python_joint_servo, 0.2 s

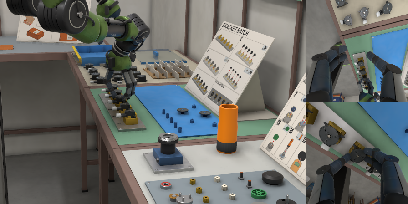R joints -44 2 81 38 -83 85, 318 100 856, 5 0 -100, 69 -72 4, 30, tips 0 -23 145, 12 24 146, -12 24 146. L joints 48 -16 121 36 -87 117, 332 401 991, 0 0 -100, 95 -32 0, 46, tips 0 32 145, 12 -31 147, -12 -32 147. Torso joints 792. Base. Camera 13 -1514 1311, 24 93 -28, 97 -25 2
right.servo_j([-0.775, 0.034, 1.418, 0.668, -1.450, 1.483])
right.gripper.move(0.030)
right.move_thumb(0.000, -0.023, 0.145)
right.move_index(0.012, 0.024, 0.146)
right.move_middle(-0.012, 0.024, 0.146)
left.servo_j([0.833, -0.281, 2.113, 0.631, -1.519, 2.050])
left.gripper.move(0.046)
left.move_thumb(0.000, 0.032, 0.145)
left.move_index(0.012, -0.031, 0.147)
left.move_middle(-0.012, -0.032, 0.147)
torso.move(0.792)
base.move(0.000, 0.000, 0.000)

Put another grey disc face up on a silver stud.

right.servo_j([-0.775, 0.034, 1.423, 0.668, -1.452, 1.486])
right.gripper.move(0.031)
right.move_thumb(0.000, -0.025, 0.145)
right.move_index(0.012, 0.026, 0.146)
right.move_middle(-0.012, 0.025, 0.146)
left.gripper.move(0.047)
left.move_thumb(0.000, 0.033, 0.145)
